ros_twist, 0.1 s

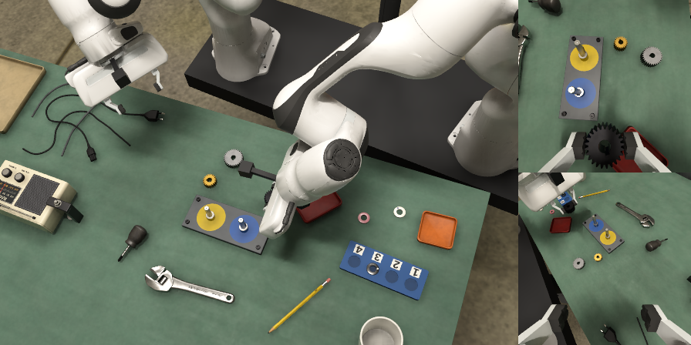R 442 -338 234, 27 59 -76, 84 -53 -12, 80. L 482 -5 113, 9 -51 -86, -99 -16 0, 39. Camera 856 296 1158, -35 -30 -89, -47 87 -11

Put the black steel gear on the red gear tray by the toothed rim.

right_twist: {linear: {x: 0.000, y: 0.000, z: 0.000}, angular: {x: 0.00, y: 0.00, z: 0.00}}
right_gripper: {position: 0.080}
left_twist: {linear: {x: -0.149, y: 0.116, z: -0.104}, angular: {x: 0.00, y: 0.00, z: 0.00}}
left_gripper: {position: 0.029}
